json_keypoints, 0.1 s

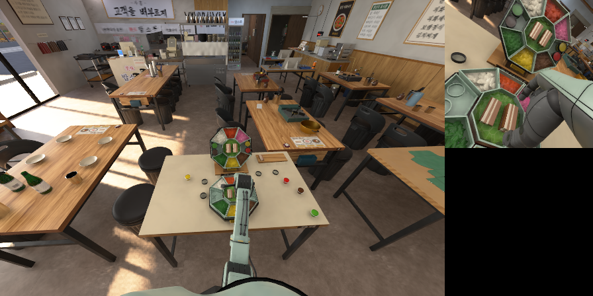R 577 311 902, 0 0 -100, 85 52 0, 51, tips 19 8 149, 19 104 150, 8 52 89, -14 48 80. Base. Head 38 40. Camera 93 52 1684, 61 47 -64, 61 -79 0
{"arm": {"points": [577.1, 311.2, 1021.9, 546.8, 292.5, 901.8, 607.6, 329.9, 901.9], "thumb": [19.4, 7.6, 149.0], "index": [19.3, 104.1, 150.2], "middle": [8.2, 52.3, 89.5], "ring": [-13.8, 48.3, 79.7]}, "base": [0.0, 0.0, 0.000], "head": [0.662, 0.698]}

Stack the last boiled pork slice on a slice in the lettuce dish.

{"arm": {"points": [579.9, 311.3, 1020.1, 549.0, 292.5, 900.2, 610.2, 330.1, 900.1], "thumb": [19.0, 7.4, 148.9], "index": [19.4, 104.3, 150.2], "middle": [8.2, 52.3, 89.6], "ring": [-13.8, 48.4, 79.3]}, "base": [22.8, 0.0, -0.005]}
